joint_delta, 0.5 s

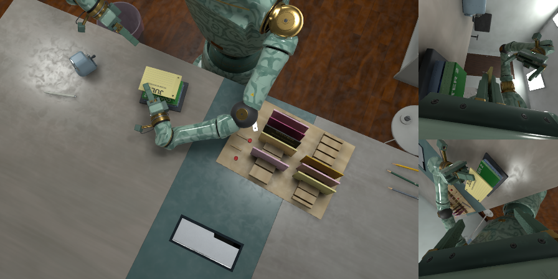R joints 86 65 -48 122 -89 103 -138, 415 -189 985, -12 62 -77, -28 -77 -57, 110. L joints 83 13 -91 59 -34 88 -50, 499 -80 857, -51 -86 5, -6 10 99, 4. Torso joints 183. Base. Camera 765 429 1991, -20 -17 -96, -59 81 -2

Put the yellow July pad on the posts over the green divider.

L469469489424472549443515 B500500500
